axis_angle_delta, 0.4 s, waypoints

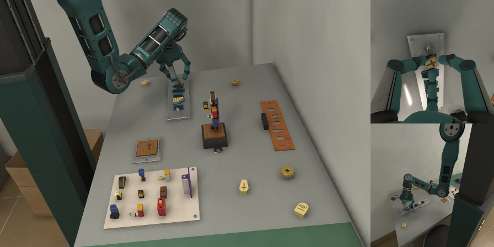R 280 244 39, 17 10 -98, 79 -61 8, 29, tips 0 -23 153, 20 12 153, -19 11 153. Base. Camera 288 -851 622, -1 81 -58, 99 -8 -12

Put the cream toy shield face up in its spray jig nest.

position: 0.0 0.0 -0.8; thumb: 0.0 0.0 0.0; index: 0.0 0.0 0.0; middle: 0.0 0.0 0.0
base: 0.0 0.0 0.0
